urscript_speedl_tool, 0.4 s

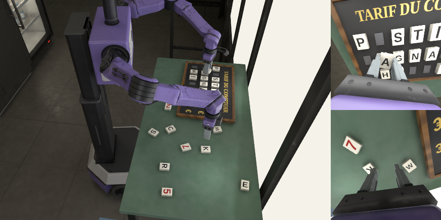R 208 1014 841, 1 100 1, 41 -1 91, 48. L 251 1014 1319, -1 100 0, -45 0 -89, 32. Base. Camera 1896, 0 72 70, 100 -1 0

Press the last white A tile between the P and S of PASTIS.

speedl(in_tool([-0.010, -0.108, 0.041, 0.00, 0.01, -0.72]), a=5) # right
rq_move(124) # right
speedl(in_tool([0.092, -0.046, 0.040, -0.01, 0.00, -0.59]), a=5) # left
rq_move(254) # left
set_base([0.000, 0.000, 0.000])
